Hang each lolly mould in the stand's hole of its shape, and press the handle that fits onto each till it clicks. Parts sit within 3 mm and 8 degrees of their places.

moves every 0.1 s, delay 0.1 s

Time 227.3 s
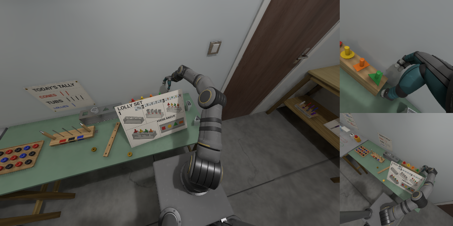C553 R494643421469594485457500590059t513503604i518575605m503575605e544584332

B502453500
B502446500
B502447500
B501455499
B501469499
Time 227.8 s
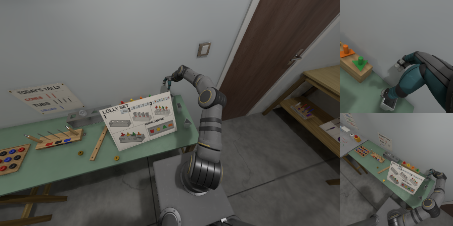C553 R493643421469594485457500590059t513503604i518575605m503575605e543584332

B500485500
hold
hold
hold
hold
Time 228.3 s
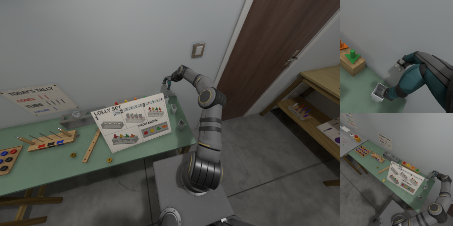C553 R494642421469594485457500590059t513503604i518575605m503575605e544584332

hold
hold
R499513500
R498528500
R496544499500499500500
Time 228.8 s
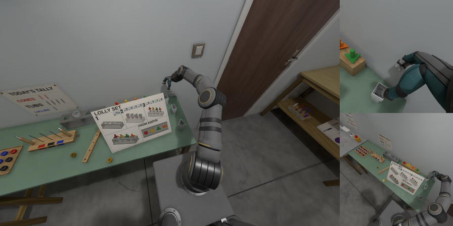C553 R494643422469594485457500590059t513503604i518575605m503575605e544585332

R496551499
R496551499
R498546499
R499537500
R500528500
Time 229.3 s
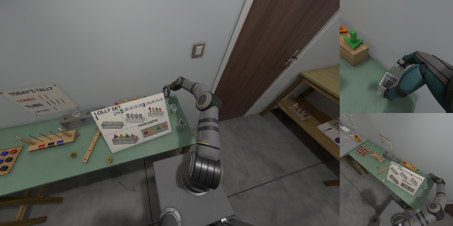C553 R492664421469594485456500590059t513503604i518575605m503575605e544594336

R500517500
hold
hold
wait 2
Rt500507500i500494500m500494500
Rt500512500i500489500m500489500
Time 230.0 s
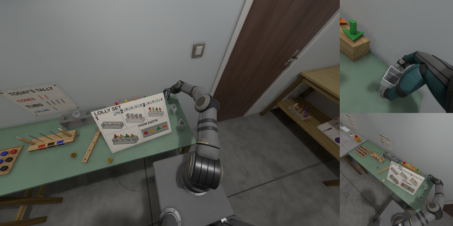C553 R492670421469594485456500590059t513503604i518575605m503575605e544598337

Rt500513500i500488500m500488500
Rt500504500i500498500m500499500
Rt501508499i500495499m500498499
Rt501513498i500492499m500496499
Rt501516497i500489498m500494499
